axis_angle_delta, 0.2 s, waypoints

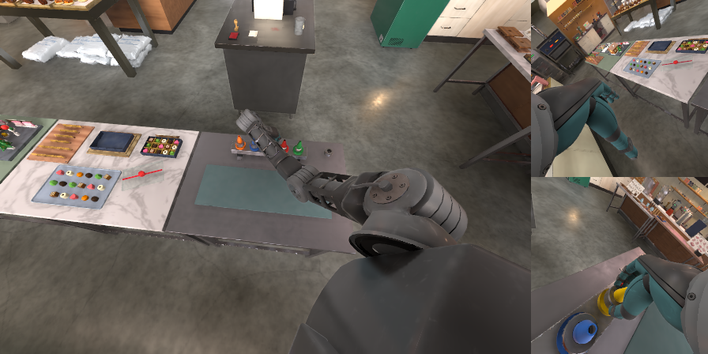R 474 -578 90, 0 0 -100, -66 -75 0, 38, tips 14 17 124, 24 69 125, 6 71 125, -10 43 56. L 553 292 437, 0 0 -100, -100 0 0, 96, tips 15 12 123, 21 -106 124, 4 -106 125, -13 -107 122. Base. Head -60 62. Camera 193 -56 819, 24 -41 -88, -86 -50 0

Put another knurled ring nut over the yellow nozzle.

right position: -0.1 0.2 -0.1; rotation: -0.05 0.08 -1.00 5.5; gripper: 2.3; thumb: 0.3 2.8 -0.7; index: -0.2 -1.4 -0.4; middle: 0.0 -1.4 -0.5; ring: 0.0 0.0 0.0
left position: -0.1 0.0 0.0; rotation: -0.57 0.80 -0.19 0.1
base: 0.0 0.0 0.0
head: 0.1 0.0
